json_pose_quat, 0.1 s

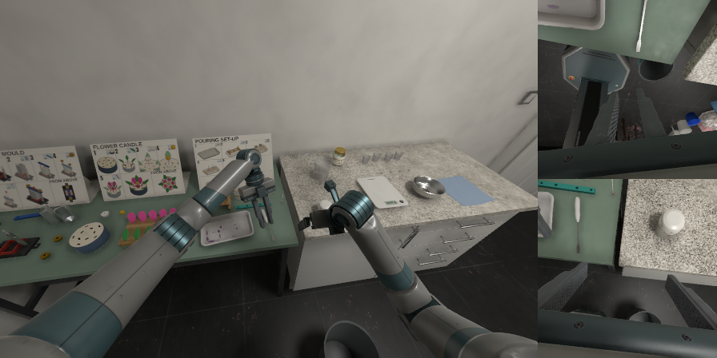R 531 -230 1050, 46 1 -89, 2 -100 0, 128. L 593 -44 1006, -43 -19 -88, 42 -91 0, 28. Base. Head -6 41. Camera 140 -9 1633, 75 -7 -66, -10 -100 0
{"right": {"position": [0.531, -0.230, 1.050], "rotation": [0.004, -0.972, -0.009, -0.235], "gripper": 0.128}, "left": {"position": [0.593, -0.044, 1.006], "rotation": [0.051, 0.948, 0.207, -0.235], "gripper": 0.028}, "base": [0.000, 0.000, 0.000], "head": [-0.100, 0.720]}

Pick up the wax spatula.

{"right": {"position": [0.530, -0.230, 1.050]}, "left": {"position": [0.593, -0.045, 1.006]}, "base": [0.046, 0.037, -0.063]}
